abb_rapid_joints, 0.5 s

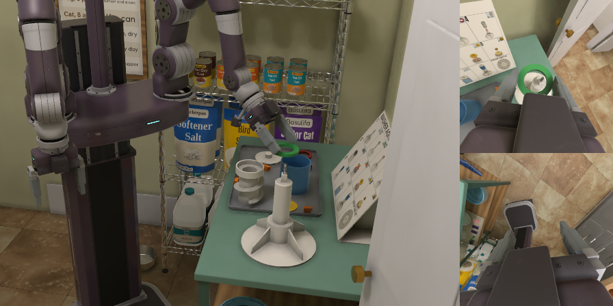R joints 16 10 22 127 0 21 -16, 320 -262 273, 0 0 -100, 0 -100 0, 94. L joints 21 3 39 125 -4 -37 1, 440 322 315, 72 23 -65, 30 -96 -1, 72. Torso joints 843. Base. Camera 1469 -553 968, -74 50 -46, 55 84 3
T_ROB_R: MoveAbsJ [15.6,9.9,22.4,127.1,-0.1,20.6,-15.6], vmax, fine, tool0;
T_ROB_R: g_MoveTo 94.0;
T_ROB_L: MoveAbsJ [20.6,3.1,39.1,125.2,-3.8,-36.7,0.5], vmax, fine, tool0;
T_ROB_L: g_MoveTo 72.3;
Set_torso [842.6];
Set_base [0.0,0.0,0.0];

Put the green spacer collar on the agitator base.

T_ROB_R: MoveAbsJ [15.7,9.9,22.4,127.1,0.1,20.6,-15.8], vmax, fine, tool0;
T_ROB_L: MoveAbsJ [15.8,8.5,39.1,120.4,0.4,-38.0,-0.2], vmax, fine, tool0;
T_ROB_L: g_MoveTo 62.5;
Set_base [0.1,-0.2,0.0];
